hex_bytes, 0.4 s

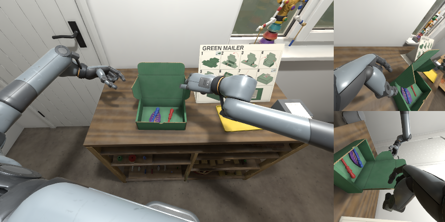R 108 427 462, -4 71 70, -96 -22 16, 15, tips 17 24 108, 26 68 109, 6 44 75, -13 40 66. L -225 449 515, 77 52 -38, -31 -22 -93, 28, tips 17 -15 124, 26 -77 125, 6 -43 75, -13 -41 67. Base. Head 15 52. Camera 1405, 0 79 62, 100 0 0

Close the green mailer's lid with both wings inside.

7D686992C7647787AAD598008008008008008008008008008008008008F273D930800800800B4C800800800800800800800800800800800800800800800800800
